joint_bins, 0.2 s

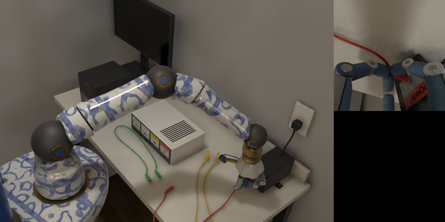R joints 21 68 -45 70 57 57 -64, 505 -412 39, 13 -1 -99, 97 -20 13, 4, tips 0 -9 132, 9 5 133, -9 4 133. Torso joints 529. Base. Camera -365 -647 1000, 66 44 -61, 59 -81 4

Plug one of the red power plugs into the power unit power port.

129 129 128 125 128 129 129 2 128 128 128 128 128 128 128 128 128 128 128 128 128
